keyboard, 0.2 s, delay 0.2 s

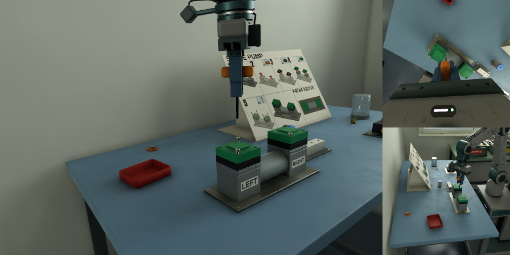R 83 71 512, 1 100 0, 26 -1 96, 15. Base. Camera 275, -2 26 96, 100 6 0

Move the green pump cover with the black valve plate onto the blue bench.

> f5 x15
